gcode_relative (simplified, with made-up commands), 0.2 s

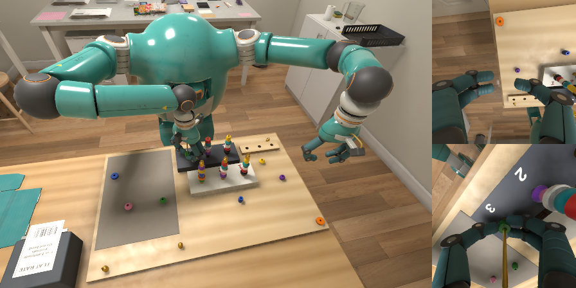R 371 -48 50, 0 0 -100, 71 71 0, 11, tips 0 -16 130, 12 12 131, -12 12 131. L 561 297 172, 0 1 -100, -17 -99 -1, 30, tips 0 24 130, 12 -23 131, -12 -23 131. Base. Camera 840 -95 622, -65 20 -74, 24 97 5

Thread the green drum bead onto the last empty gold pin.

T1 G91 G1 X0.0 Y-0.7 Z-1.2 A0.0 B0.0 C0.0 S8.5
T1 M100 (thumb) 0.0 -0.8 1.1
T1 M100 (middle) 0.0 1.6 1.1
T2 G91 G1 X21.0 Y-0.3 Z-24.9
